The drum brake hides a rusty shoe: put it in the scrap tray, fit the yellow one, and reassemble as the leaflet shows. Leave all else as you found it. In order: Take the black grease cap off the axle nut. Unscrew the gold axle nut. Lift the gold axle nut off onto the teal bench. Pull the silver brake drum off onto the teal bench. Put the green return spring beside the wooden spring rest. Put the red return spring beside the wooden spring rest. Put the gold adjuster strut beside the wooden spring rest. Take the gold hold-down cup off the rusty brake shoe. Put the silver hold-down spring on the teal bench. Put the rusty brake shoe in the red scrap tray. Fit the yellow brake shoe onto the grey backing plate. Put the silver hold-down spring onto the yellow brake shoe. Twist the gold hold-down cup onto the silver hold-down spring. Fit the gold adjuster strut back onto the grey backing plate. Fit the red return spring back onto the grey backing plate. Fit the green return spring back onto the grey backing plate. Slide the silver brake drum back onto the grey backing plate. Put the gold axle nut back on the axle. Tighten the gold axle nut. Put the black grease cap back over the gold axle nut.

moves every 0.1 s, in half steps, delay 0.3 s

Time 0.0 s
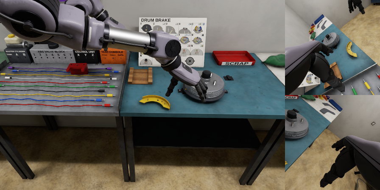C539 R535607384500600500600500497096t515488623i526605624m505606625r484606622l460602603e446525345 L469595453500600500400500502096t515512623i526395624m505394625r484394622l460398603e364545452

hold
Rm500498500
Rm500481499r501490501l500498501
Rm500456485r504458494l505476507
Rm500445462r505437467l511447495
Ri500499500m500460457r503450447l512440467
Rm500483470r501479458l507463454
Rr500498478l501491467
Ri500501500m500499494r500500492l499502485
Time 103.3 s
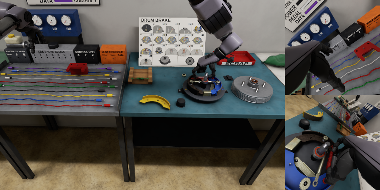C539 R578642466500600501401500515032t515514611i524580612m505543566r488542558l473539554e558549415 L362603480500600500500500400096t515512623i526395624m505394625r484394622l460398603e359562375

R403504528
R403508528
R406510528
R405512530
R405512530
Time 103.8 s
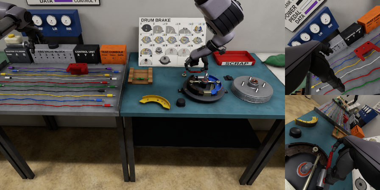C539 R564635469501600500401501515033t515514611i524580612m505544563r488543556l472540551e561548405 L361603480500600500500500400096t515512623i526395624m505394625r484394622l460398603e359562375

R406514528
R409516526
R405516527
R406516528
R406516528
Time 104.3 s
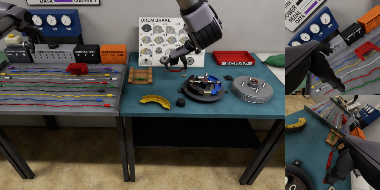C539 R539638477501600500401500516033t515514611i524579612m505544563r488543556l472540551e546559404 L362603480500600500500500400096t515512623i526395624m505394625r484394622l460398603e359562375

R406516528
R405516527
R408516527
R411516525
R430516520
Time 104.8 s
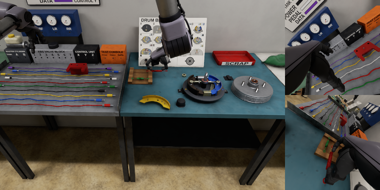C539 R514642484500600500401500515033t515514611i524579612m505544563r488543556l472540551e525569409 L362603480500600500500500400096t515512623i526395624m505394625r484394622l460398603e359562375

R457516513
R482510506
hold
hold
hold
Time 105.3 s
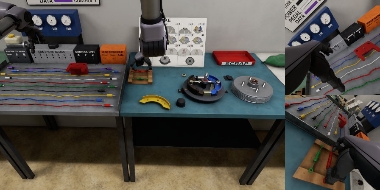C539 R494647490500600500401500515033t515514611i524580612m505544563r488543556l472540551e506572415 L361603480500600500500500400096t515512623i526395624m505394625r484394622l460398603e359562375

R500514500498502501500
R501528502500504503500
R501528502
R501518502
hold
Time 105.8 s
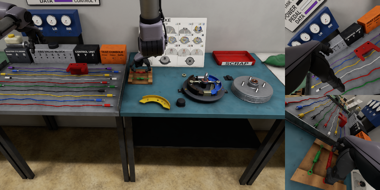C539 R493648490500600500401500516033t515514611i524580612m505544563r488543556l472540551e506572415 L362603480500600500500500400096t515512623i526395624m505394625r484394622l460398603e359562375

hold
hold
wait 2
R500496500t501504499i499495498
R500490500t501501500i500498500
Rt500500501i500500501
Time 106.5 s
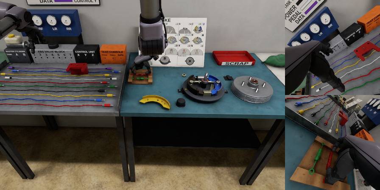C539 R494652490499600500401499517033t515514611i524580612m505544563r488543556l472540551e506572417 L362604480500600500500500400096t515512623i526395624m505394625r484394622l460398603e359562375

Rt500499502i500501502
Ri500502502
R500498500t500497503i500503503m500499504r500498504l500499503
R500488500m500500506r500499505l500499504
R502478499m500500506r500499505l500499504
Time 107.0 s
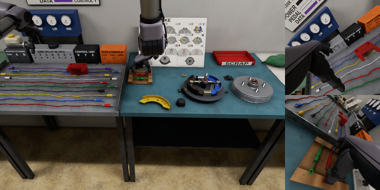C539 R493651490499600500401499517034t515513612i524580613m505544563r488543556l472540551e506572416 L362603480500600500500500400096t515512623i526395624m505394625r484394622l460398603e359562375

R502474499m500500506r500499505l500499504
R500478500m500499505r500499505l500499504
Rr500499504l500499504
Rm500500502
R500500500
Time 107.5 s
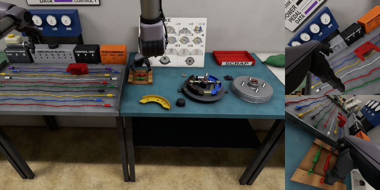C539 R494647490499600500401499517038t515511615i524583616m505544570r489541562l473539556e507572415 L362604480500600500500500400096t515512623i526395624m505394625r484394622l460398603e359562375

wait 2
Rt500498503i500503504
Rt500492507i501510508
Rt500484508i501517508
Rt500481505i501517504
hold
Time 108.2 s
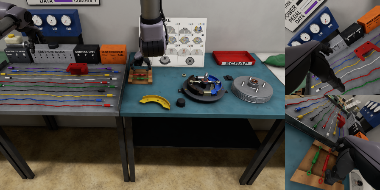C539 R494646490499600500401499517039t515510616i524584617m505543574r489540566l473538560e507572414 L362603480500600500500500400096t515512623i526395624m505394625r484394622l460398603e359562375

Rt500493499
hold
hold
hold
R500496500t500503501i500498501
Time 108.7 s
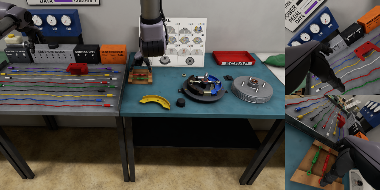C539 R494646490499600500401499517070t515489623i526605625m505543574r489540566l473538560e507572414 L362603480500600500500500400096t515512623i526395624m505394625r484394622l460398603e359562375

R500474500t500509502i499494501
R506452498t500509502i499493501
R538458487t500506501i500497500
R572476476i500502499
R593488467i500504498
